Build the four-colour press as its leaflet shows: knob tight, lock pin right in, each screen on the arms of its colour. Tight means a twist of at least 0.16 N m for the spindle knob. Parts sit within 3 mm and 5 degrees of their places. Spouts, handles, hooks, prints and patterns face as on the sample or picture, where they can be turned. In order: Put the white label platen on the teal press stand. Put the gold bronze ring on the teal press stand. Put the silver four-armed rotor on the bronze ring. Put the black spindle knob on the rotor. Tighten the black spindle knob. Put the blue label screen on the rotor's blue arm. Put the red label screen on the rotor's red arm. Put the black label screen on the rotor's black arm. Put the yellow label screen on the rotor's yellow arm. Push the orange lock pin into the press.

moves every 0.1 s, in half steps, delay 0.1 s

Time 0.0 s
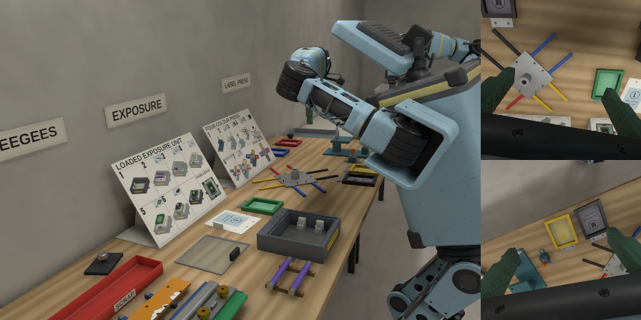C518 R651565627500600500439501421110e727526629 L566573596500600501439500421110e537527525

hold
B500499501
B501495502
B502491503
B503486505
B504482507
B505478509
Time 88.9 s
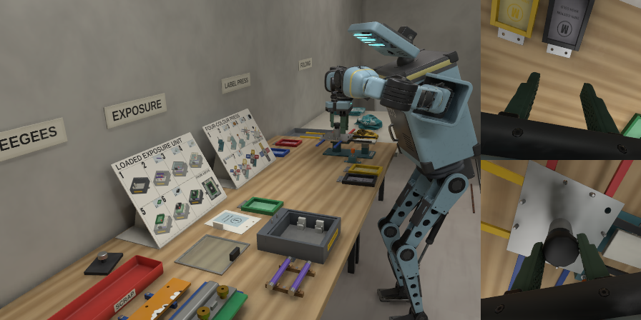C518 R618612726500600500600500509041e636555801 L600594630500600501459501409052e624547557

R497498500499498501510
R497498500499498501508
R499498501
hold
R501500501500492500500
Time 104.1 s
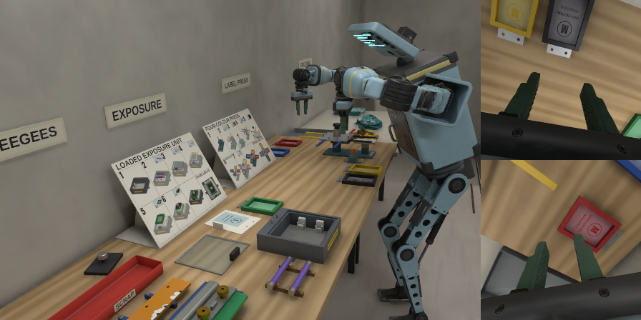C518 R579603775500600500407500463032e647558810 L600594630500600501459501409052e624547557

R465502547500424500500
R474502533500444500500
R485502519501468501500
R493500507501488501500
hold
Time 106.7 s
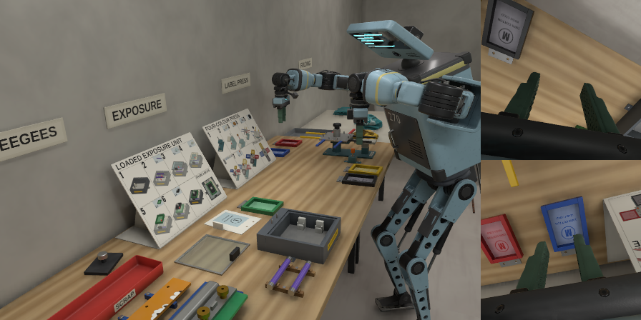C518 R548603736500600500453500412032e615559772 L603594589500600501476501403052e639547521

hold
R500500497
hold
hold
hold
R497500503500514500500
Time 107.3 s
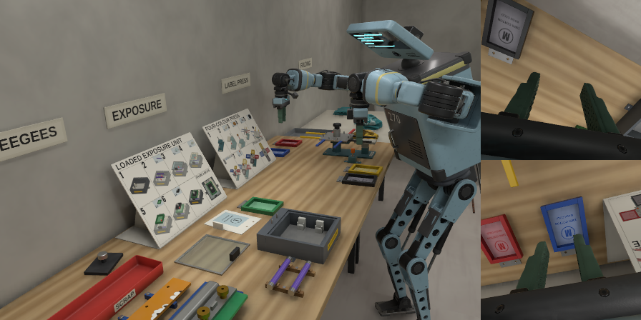C518 R548603736500600500453500412032e615559772 L603594589500600501476501403052e639547521

R494500503500532500500
R490502504500554500500
R486504506500574500500
R485506507500586500500
R485506507500590503500
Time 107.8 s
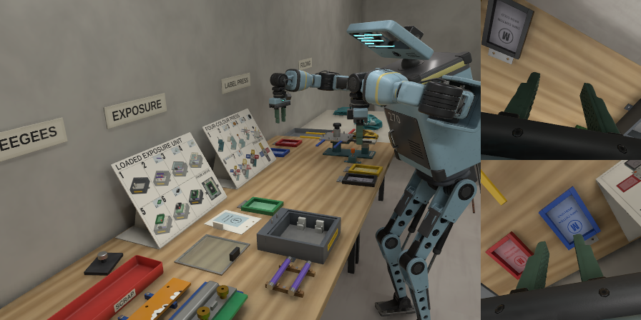C518 R546603737501600500417500444032e614559771 L603594589500600501476501403052e639547521

R486506509500590503500
R486504509500590500500e493494493
R485504507500590500500
R483504506501590501500
R485504507501590501500
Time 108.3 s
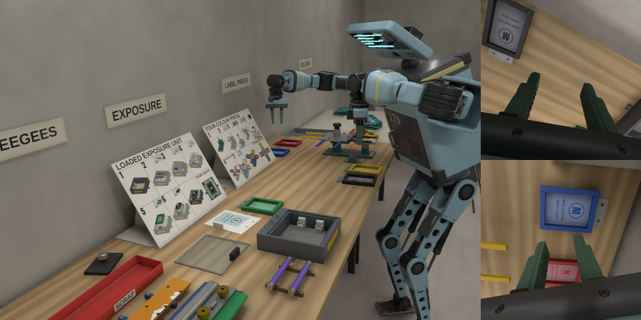C518 R541605739500600500406500534032e611559768 L603594589500600501476501403052e639547521

R486506509501590501500
R485506507500590500500
R486506506499590501500
R486506506501592501500
R486508509501592501500
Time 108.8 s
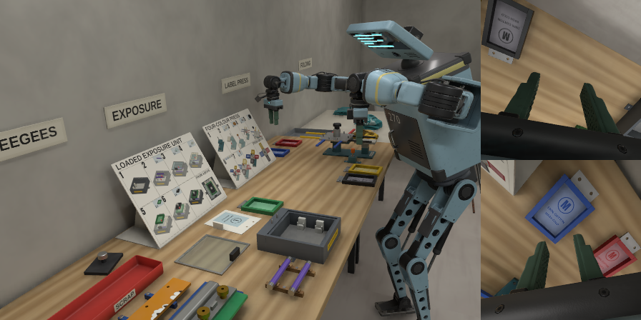C518 R537606741500600500457500590032e609560766 L603594589500600501476501403052e639547521

R485516507501590501500e493500490
R485526507501590501500e493502490
R483536509501590501500
R485546507499590501500
R485550507499590501500
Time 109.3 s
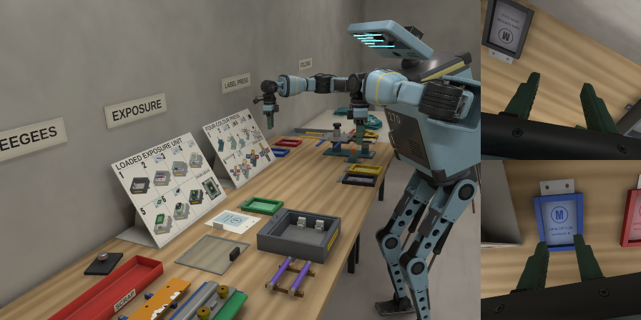C518 R533613743500600500541500591032e607561763 L603594589500600501476501403052e639547521

R486550509501590501500
R486550509501590501500
R485550507501590501500
R485550507500592500500
R486550506500590500500
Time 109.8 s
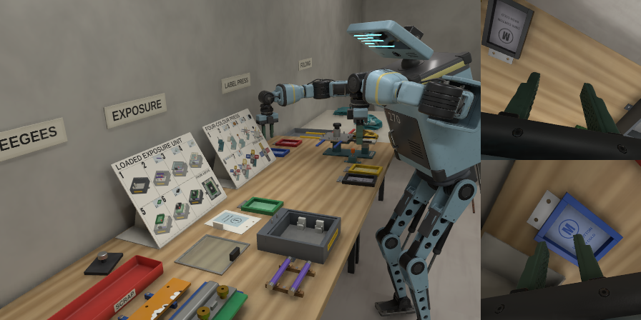C518 R529627745500600500596500528032e604568759 L603594589500600501476501403052e639547521

R486548506500586503500
R486546506501582501500
R489536506501564501500
R492522503501542501500
R497510503500520500500
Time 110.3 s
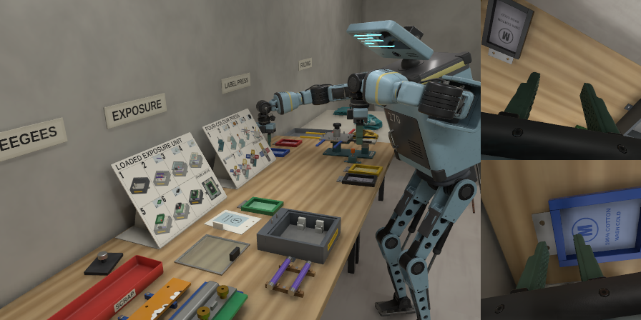C518 R525639747500600500591500458032e601574753 L603594589500600501476501403052e639547521

hold
R500500500500500500500
hold
R500502500
R500510500
R500522500
R500526500
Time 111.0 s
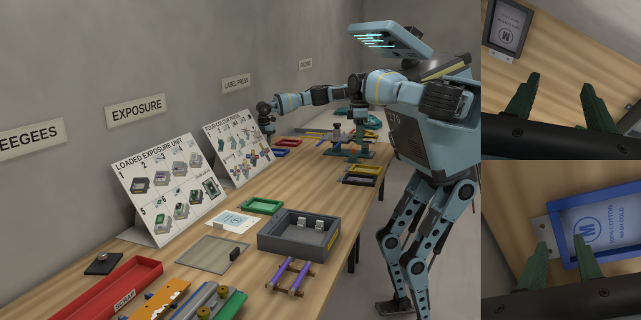C518 R525641747500600500588500453032e601575752 L603594589500600501476501403052e639547521

R500524500
R500514500
R500506500500502500500
hold
R500500500500500500468
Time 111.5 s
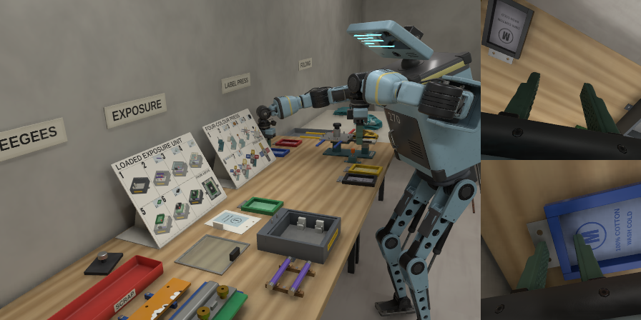C518 R525646747500600500588500452032e600577751 L603594589500600501476501403052e639547521

hold
hold
hold
hold
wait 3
R500480500
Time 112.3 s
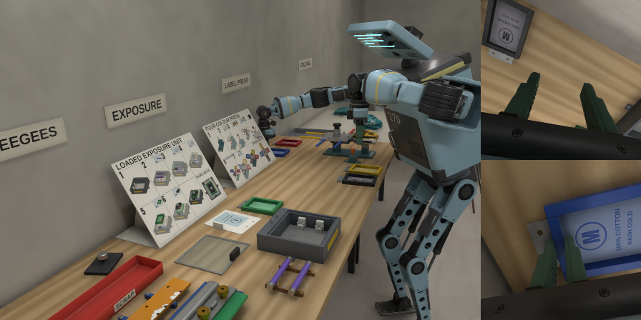C518 R525646747500600500588500452011e600577751 L603594589500600501476501403052e639547521

R501458499500496500500
R511434494500480500500e514462531
R524422487500460500500e522456544
R535426484499444499500
R541440481499434499500
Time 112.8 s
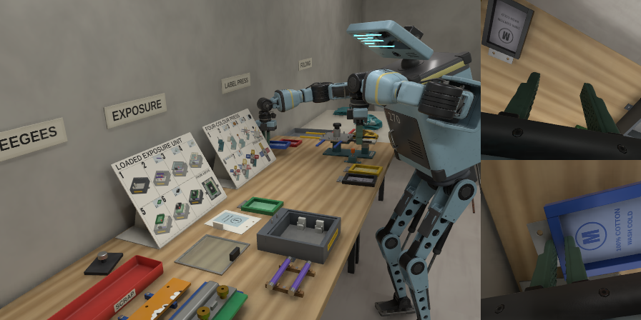C518 R527633746499600501594501467011e603570757 L603594589500600501476501403052e639547521

R542452480499430499500
R544462478499430499500
R544474478500430497500
R542480480500430497500
R542488480499430499500
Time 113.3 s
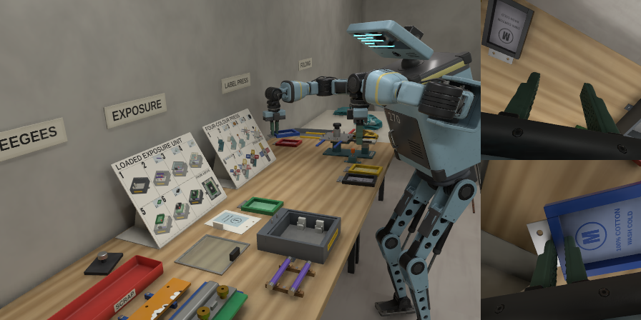C518 R539620740499600500595500532011e611565768 L603594589500600501476501403052e639547521

R542494480499430499500
R542498480501430499500
R542496477501430499500e517494517
R542496480499430499500e521492518
R542496480499430499500
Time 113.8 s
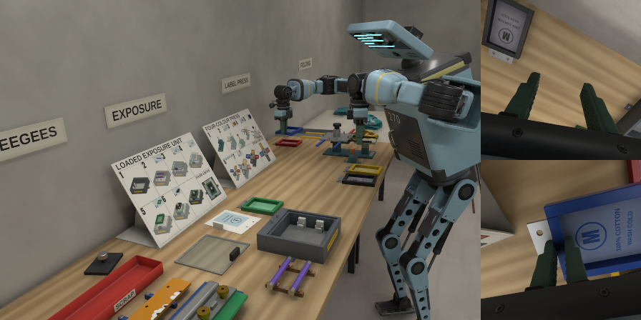C518 R551619734500600501554500584011e617564774 L603594589500600501476501403052e639547521

R542498480500430500500
R544500478501430499500
R542496480500430497500
R542496480500430497500
R542496480500428500500
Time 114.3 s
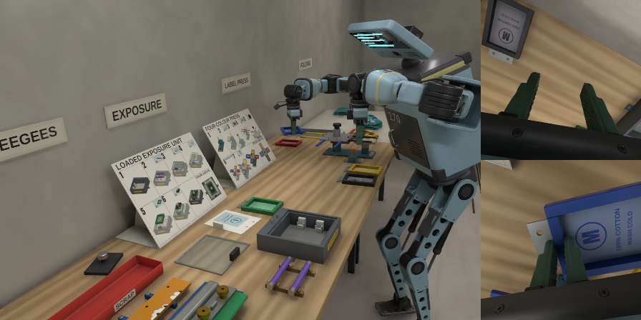C518 R564618728500600500482500598011e623564778 L603594589500600501476501403052e639547521

R542496480500428500500
R542496480501430499500e511492508
R544496478501430499500
R542496480500430500500
R542498480499430499500
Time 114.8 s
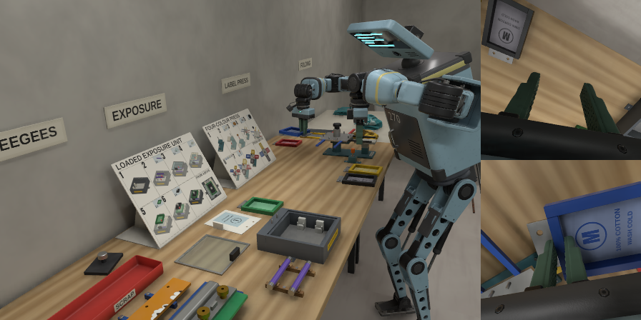C518 R575617723500600500428499570011e625563780 L603594589500600501476501403052e639547521

R542496480499430499500
R542496480501430499500
R542496480501430499500
R542496480500430500500
R542498480500430500500e504494504
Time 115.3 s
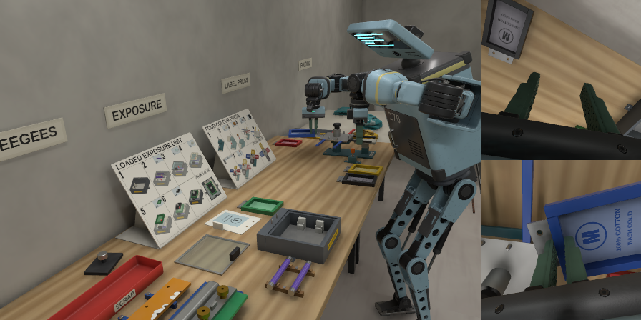C518 R588616717500600500400500502011e628564782 L603594589500600501476501403052e639547521

R544500478500430500500e501492501
R544500478499430499500
R542500480500430500500
R542504480500430500500
R541502478500432500500
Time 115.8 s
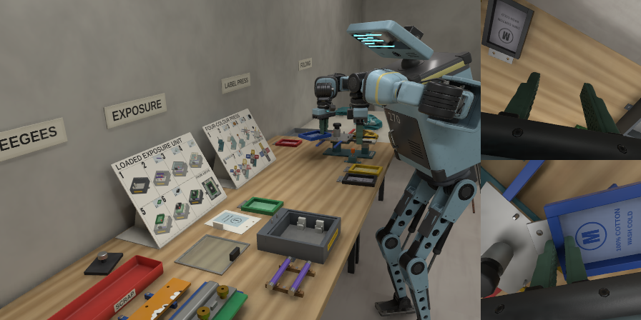C518 R599616712500600500417500445011e628563783 L603594589500600501476501403052e639547521

R534502483500444500500
R524502490501460499500
R513502496500478497500
hold
hold
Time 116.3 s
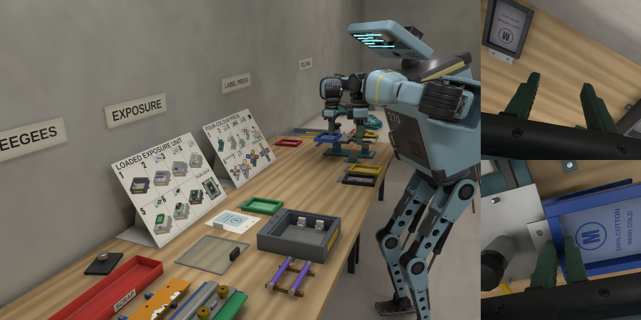C518 R607617708500600500450501413011e627564782 L603594589500600501476501403052e639547521

R500498500499502501500
hold
R500500500
R500510500
R500518500
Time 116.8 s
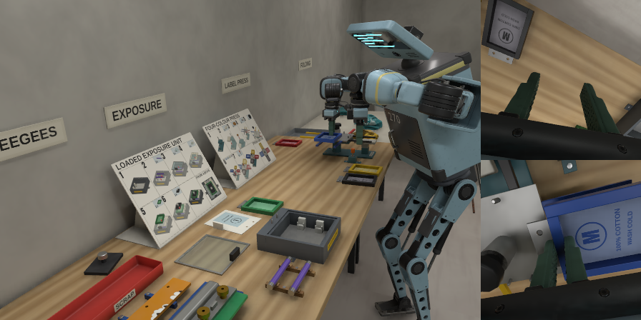C518 R607617708500600500450500414011e628564782 L603594589500600501476501403052e639547521

R500520500
R500518500
R500518500
R500518500e499500496
R500512500
